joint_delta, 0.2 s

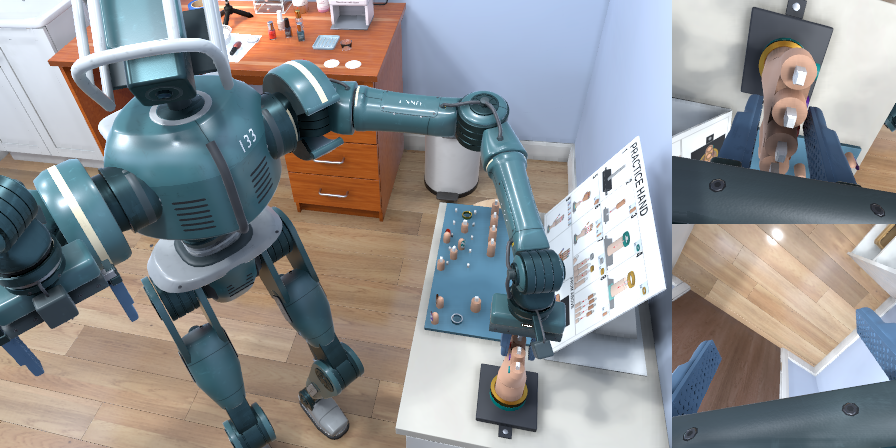R joints -5 125 39 117 -45 98 -136, 307 -282 490, 0 0 -100, 0 100 0, 110. L joints 88 44 -101 77 -88 77 -18, 541 284 169, 0 -1 -100, -78 -63 1, 34. Torso joints 405. Base. Camera 837 -217 1036, -61 36 -70, 59 80 -10

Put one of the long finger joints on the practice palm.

L533514514516517542498500 B500500500
